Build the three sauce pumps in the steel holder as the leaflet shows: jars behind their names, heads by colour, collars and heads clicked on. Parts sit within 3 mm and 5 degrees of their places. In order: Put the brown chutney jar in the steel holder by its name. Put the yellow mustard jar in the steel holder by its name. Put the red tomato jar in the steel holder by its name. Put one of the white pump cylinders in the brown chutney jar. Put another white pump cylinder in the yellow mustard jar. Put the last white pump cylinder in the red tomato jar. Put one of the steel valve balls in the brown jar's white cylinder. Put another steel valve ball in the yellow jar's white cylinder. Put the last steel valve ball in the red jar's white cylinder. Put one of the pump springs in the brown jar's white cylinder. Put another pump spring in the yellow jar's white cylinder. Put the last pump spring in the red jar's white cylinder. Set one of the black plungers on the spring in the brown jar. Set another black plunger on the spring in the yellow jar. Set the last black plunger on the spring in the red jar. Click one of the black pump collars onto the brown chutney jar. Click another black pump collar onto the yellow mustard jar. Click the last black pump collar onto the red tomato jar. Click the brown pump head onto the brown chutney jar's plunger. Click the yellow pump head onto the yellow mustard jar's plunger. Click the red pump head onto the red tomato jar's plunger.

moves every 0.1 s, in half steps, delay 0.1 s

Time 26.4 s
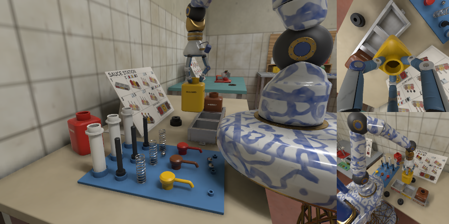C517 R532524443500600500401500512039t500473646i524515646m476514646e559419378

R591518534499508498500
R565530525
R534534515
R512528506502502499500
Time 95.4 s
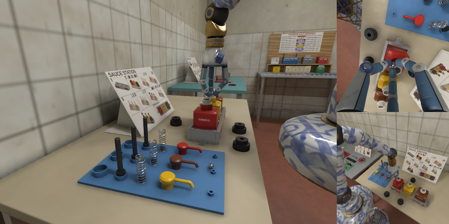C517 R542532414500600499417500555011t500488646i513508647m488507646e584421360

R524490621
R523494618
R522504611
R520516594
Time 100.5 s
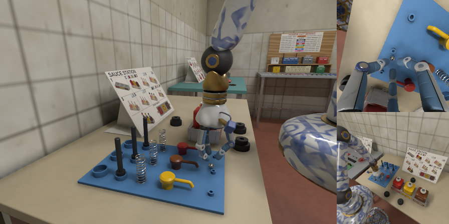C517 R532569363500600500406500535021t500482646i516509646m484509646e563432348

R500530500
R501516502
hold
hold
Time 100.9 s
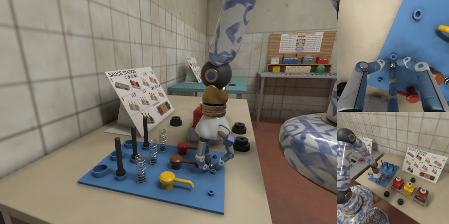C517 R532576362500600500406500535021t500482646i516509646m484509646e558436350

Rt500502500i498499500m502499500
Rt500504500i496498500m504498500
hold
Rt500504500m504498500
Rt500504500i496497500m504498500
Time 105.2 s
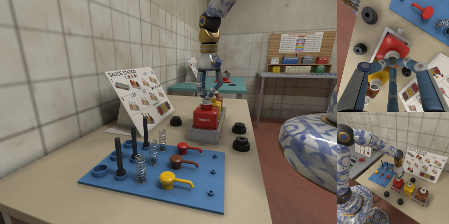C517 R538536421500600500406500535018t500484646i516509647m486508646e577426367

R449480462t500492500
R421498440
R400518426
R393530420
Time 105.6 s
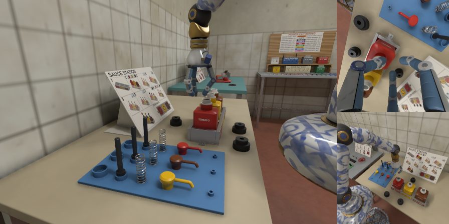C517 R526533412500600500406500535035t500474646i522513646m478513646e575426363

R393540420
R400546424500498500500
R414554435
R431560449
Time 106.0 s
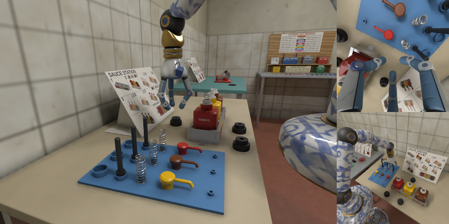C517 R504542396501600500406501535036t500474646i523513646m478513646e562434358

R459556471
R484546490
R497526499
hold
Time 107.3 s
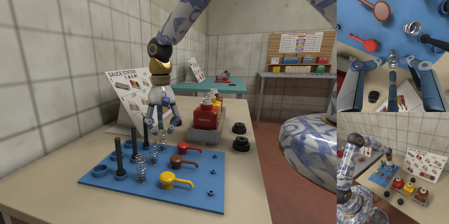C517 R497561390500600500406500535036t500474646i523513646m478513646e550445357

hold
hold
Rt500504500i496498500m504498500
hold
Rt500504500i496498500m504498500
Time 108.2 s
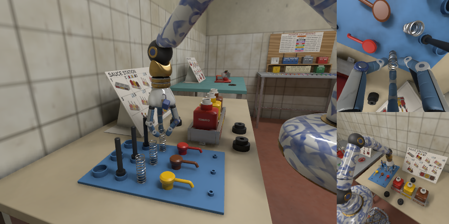C517 R497562390500600500406500535024t500480646i517510647m483510646e550446357

Rt500501500i498499499m501499499
Rt500503498i494497497m505497497
Rt500505497i492496496m507496496
Ri493497497
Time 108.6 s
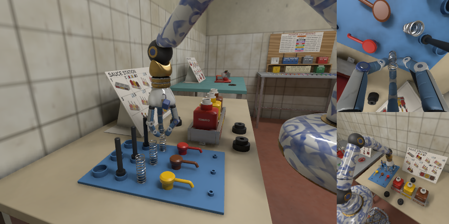C517 R497562390500600500406500535021t500481647i516509647m484509646e550446357

R500496500
R500484500
R502466499i494496497
R504444505e519474489
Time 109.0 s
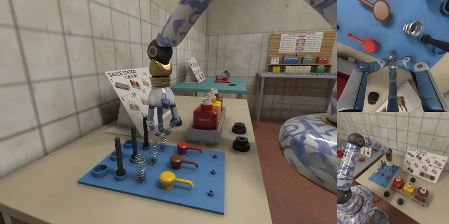C517 R496561390500600500406500535019t500482646i515509646m485509646e550445357

R510424513
R522416532
R538424553
R551436569
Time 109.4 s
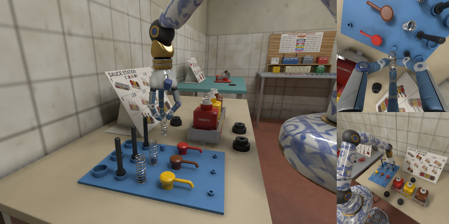C517 R499546393499600501406499534019t500482646i516508646m485509646e557438356

R557446579
R561452586
R564456589
R565460591
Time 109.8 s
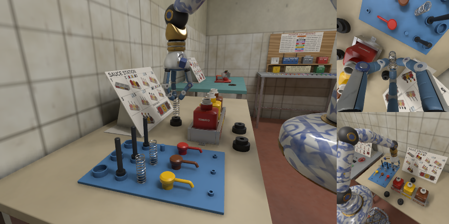C517 R510534409499600500406499534019t500482646i516508646m485509646e565432362

R567464594
R568466596i493497497m505496498
R569468598
R571470597
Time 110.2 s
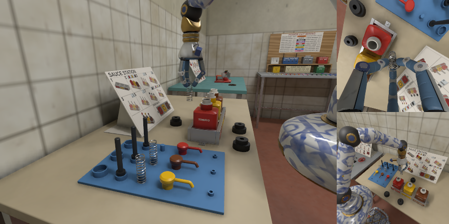C517 R525526429499600500406499534019t500482646i515508646m485509646e572430370

R571472597e509512542
R569472598
R568474596
R568478596
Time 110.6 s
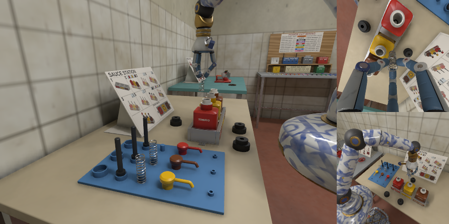C517 R539520449499600500406499534019t500482646i515509646m485509646e575432380

R567482594
R564488587
R557498579502502499500
R543510562
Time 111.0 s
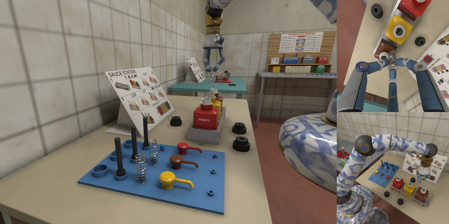C517 R554516469499600500406500534019t500482646i515509646m484509646e578438392

R523524535502500499500
R509524514
R501514502
hold
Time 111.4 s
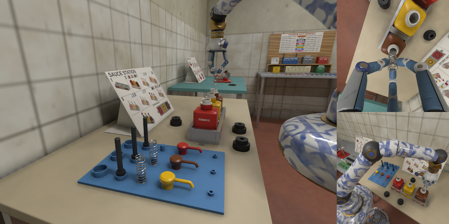C517 R560520478500600500406500535019t500482646i515509646m484509646e579443399

hold
hold
hold
R501510497502500504500
R500518496504500505500
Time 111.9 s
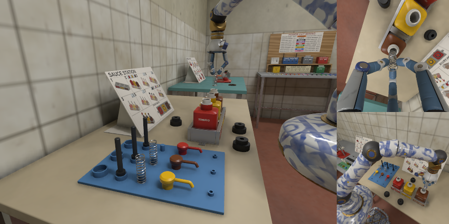C517 R560520478500600500406500535019t500482646i515509646m484509646e579443399

R498522496
R497522499501500502500
R498526501
R500534500
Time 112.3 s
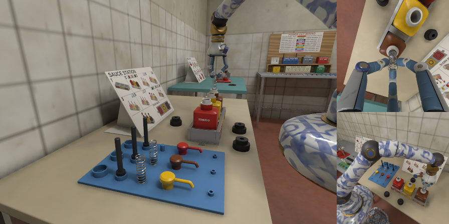C517 R559525477498600502406497535019t500482646i515509646m484509646e580442399

R500544500t500504499i494495497m507497497
R500550500
R500542500
R502528499
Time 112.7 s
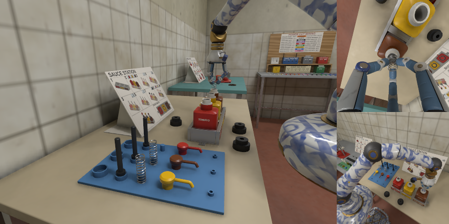C517 R559534477497600502406497535019t500482646i516508646m485509646e578444400

R500512500
hold
Rt500505498i493497497m505496498
hold
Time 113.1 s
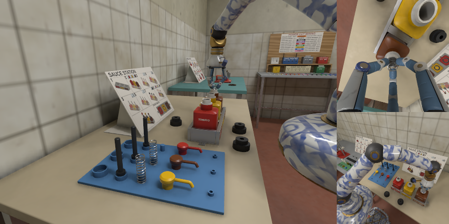C517 R559538477497600502406497535019t500482647i516508646m485509646e578445401

Rt500504498i495498497m504497498
Rt500501499i498499499m502499499
R500498500t500499500i501500500m500501500
Rt500499500i501500500m499501500
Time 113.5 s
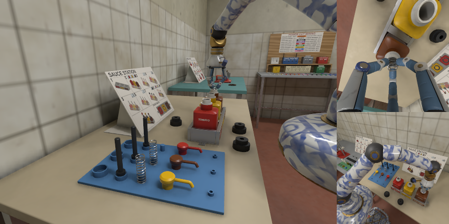C517 R559537477497600502406497535020t500481646i516508646m485509647e578445401

Rt500498500i502501500m498501500
Rt500497500i502501500m498501500
R500496500t500494500i505503500m495503500
R498480496i505503500m495503500
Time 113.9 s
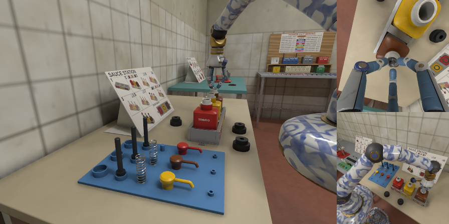C517 R559537477497600502406497535025t500479646i518509646m483510647e578445401

R493464486i504503500
R475466457
R454476427
R440488407m499500500e479464432
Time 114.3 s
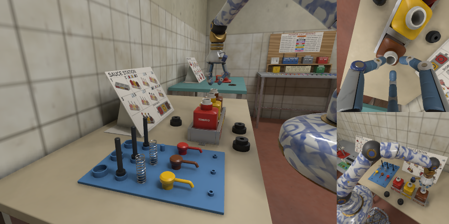C517 R557532473497600502406497535035t500474646i522512647m478513647e578441397

R437496399497500499500
R433504397
R431506393
R431508391
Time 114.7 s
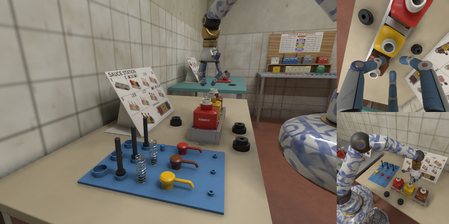C517 R544531453498600502406497535036t500474646i523513647m478513647e574434383

R430510389
R429512388497500499500
R429512388
R428514386
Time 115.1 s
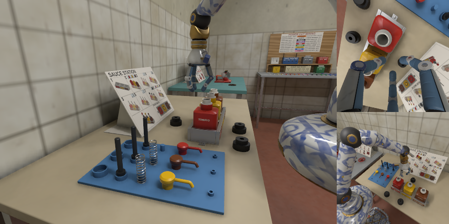C517 R529533430498600502406498535036t500474646i523513647m478513647e572430370

R429516388499500498500e473504448
R430518389e471508449
R431520391497498499500e471512454
R432520395
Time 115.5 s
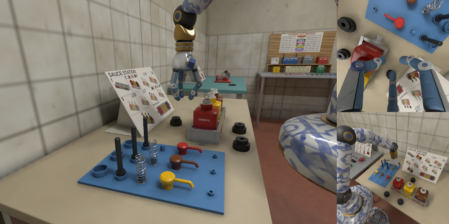C517 R514536406500600502406499535036t500474646i523513647m478513647e567430359

R434522398
R437528399
R439534405
R448542418
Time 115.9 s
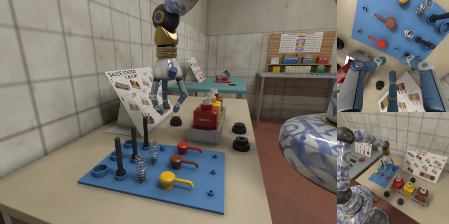C517 R499541384500600501406500534036t500474646i523513647m478513647e560434351

R457548434498500501500
R475548461
R490540485
R499522498
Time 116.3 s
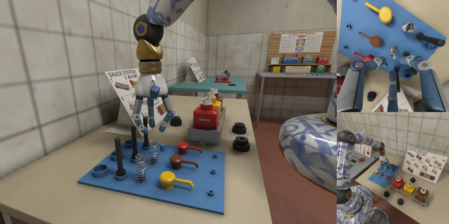C517 R490551370500600500406500534036t500474646i523513647m478513647e553441345

R500508500
R500500500500500500500
hold
hold
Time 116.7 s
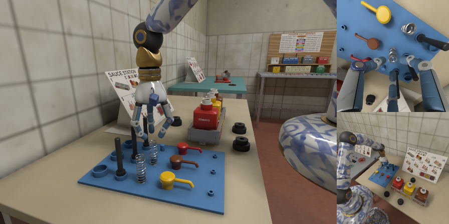C517 R490554370500600500406500535036t500474646i523513647m478513647e552443346

R500500500
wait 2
R500516500
R503530501
R501536502
R500532500
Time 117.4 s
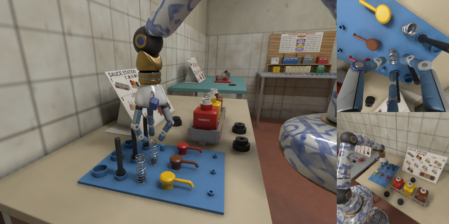C517 R490557370500600500406500535036t500474646i523513647m478513647e551444346

R500520500
hold
hold
hold
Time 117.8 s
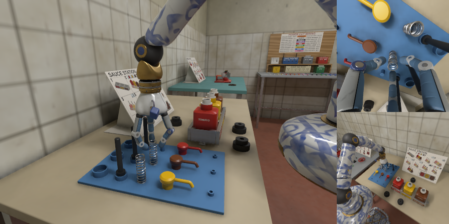C517 R490562370500600500406500535036t500474646i523513647m478513647e549446346

R500500500t500503500i497499500m503499500
Rt500505500i495498500m505498500
hold
Rt500505500i496498500m505497500
Rt500505500i496497500m505497500
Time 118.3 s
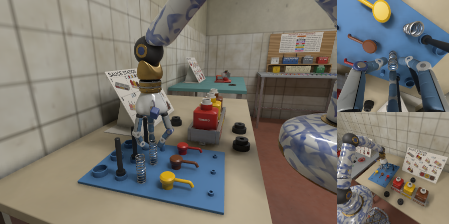C517 R490562370500600500406500535028t500478646i519511647m481511647e549446346

Rt500505500i496497500m505497500
Rt500502500i495497500m505497500
Rt500502499i496498498m504497498
Rt500506497i492496496m507495496
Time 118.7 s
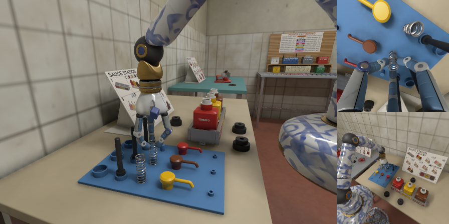C517 R490562370500600500406500535021t500482647i517509648m485509648e549446346

Ri493496496
Rm507497496
R500496500
R500490500
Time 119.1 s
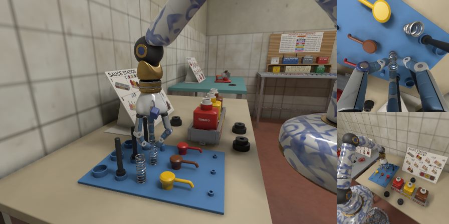C517 R490562370500600500406500535020t500482647i516509647m485508647e549446346

R500474500m506496497
R501454502
R507428510
R516412519
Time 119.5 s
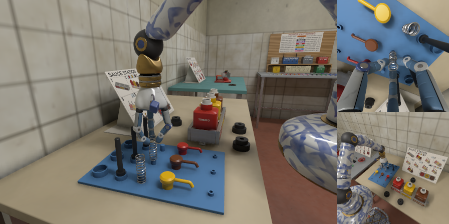C517 R490557370500600500406500535020t500482646i516509647m486509646e551444346

R530412539e545454507
R544420559e547458515
R555432574
R563442585
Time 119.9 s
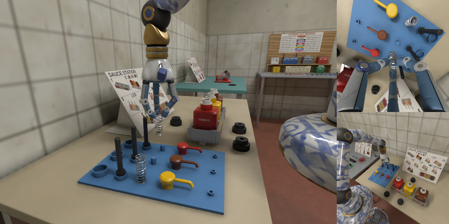C517 R496539377499600500406499534019t500482646i516509647m486509646e561434348

R567450590
R570456595
R571460597
R574466600
